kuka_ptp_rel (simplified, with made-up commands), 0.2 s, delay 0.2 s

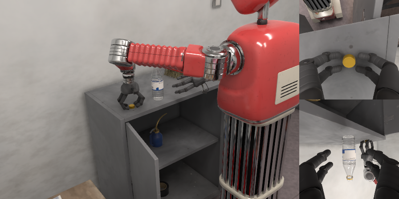R joints 22 24 -52 125 3 -53 -60, 475 47 509, 72 59 -36, -63 77 1, 90, tips 19 -53 146, 18 53 147, -18 53 147, -18 -53 146. L joints 99 39 -125 81 -78 61 116, 569 290 418, 0 -1 -100, 20 98 -1, 36, tips 18 26 131, 18 -25 131, -18 -25 130, -18 24 130. Torso joints 500. Camera -709 985 1143, 76 -48 -43, -56 -83 -6

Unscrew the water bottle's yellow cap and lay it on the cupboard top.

R: PTP_REL {A1 -0.04, A2 0.03, A3 0.00, A4 -0.08, A5 0.00, A6 0.12, A7 0.01}
R: GRIP(90.7)
L: PTP_REL {A1 4.13, A2 0.63, A3 -0.22, A4 1.40, A5 2.10, A6 2.84, A7 -0.28}
L: GRIP(37.2)
L: SET_thumb({thumb_x -0.8, thumb_y -1.1, thumb_z 0.9})
